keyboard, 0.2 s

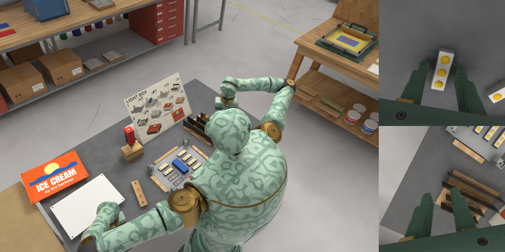R 230 991 993, 0 100 0, -100 0 0, 25. L -279 1286 502, 0 100 -1, -87 0 -50, 36. Base. Camera 1305, 4 73 68, 100 -5 0

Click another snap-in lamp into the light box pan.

L> x36
